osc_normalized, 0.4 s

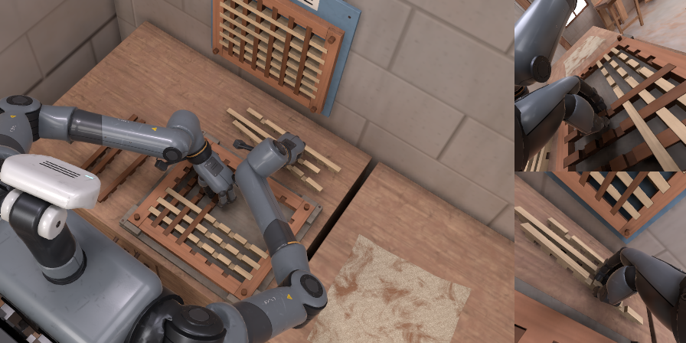R 668 -44 895, 6 -1 -100, 100 1 6, 8, tips 17 36 122, 25 61 124, 6 59 123, -13 40 62. L 465 22 906, 0 -4 -100, -1 100 -4, 12, tips 16 -32 123, 25 -60 124, 6 -60 124, -14 -43 56. Base. Camera -75 -387 2264, 43 24 -87, 59 -81 7

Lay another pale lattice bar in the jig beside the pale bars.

[0.001, 0.005, 0.022, 0.000, 0.000, 0.000, 1.00, 0.000, 0.000, 0.000, 0.000, 0.000, 0.000, 0.000, 0.000, 0.000, 0.000, 0.000, -0.020, -0.003, 0.012, 0.041, 0.000, 0.000, 0.000, 0.64, -0.002, 0.025, -0.001, 0.001, -0.022, 0.001, 0.000, -0.019, 0.002, 0.000, 0.003, 0.007, 0.000, 0.000, 0.000]
